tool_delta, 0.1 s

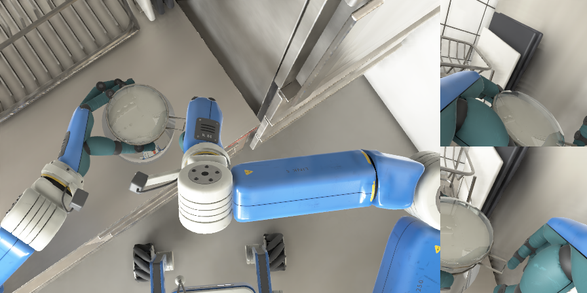R -37 1059 134, -17 99 4, 22 0 98, 14, tips 15 26 124, 15 68 125, 6 43 74. L -124 1063 153, 86 40 31, 34 -1 -94, 89, tips 15 5 125, 20 -99 126, 3 -99 126. Camera 1341, 1 100 10, 100 -1 0

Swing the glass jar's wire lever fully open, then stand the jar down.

R477499493500500500501t500500500i501500500m500500501 L482501509500502500485t504461501i500520503m501516499
